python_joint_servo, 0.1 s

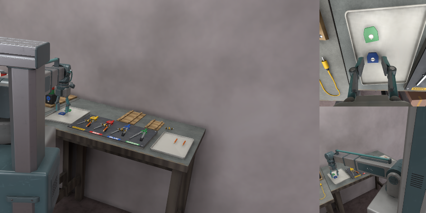R joints 3 85 112 112 0 -85 18, 732 -36 33, 0 0 -100, -36 -93 0, 46. Torso joints 606. Base. Camera -797 -334 607, 94 -16 -31, -12 -98 13
arm.servo_j([0.053, 1.490, 0.112, 0.112, -0.002, -1.489, 0.312])
arm.gripper.move(0.046)
torso.move(0.606)
base.move(0.000, 0.000, 0.000)

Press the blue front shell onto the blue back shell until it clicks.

arm.servo_j([0.053, 1.486, 0.113, 0.113, -0.002, -1.485, 0.312])
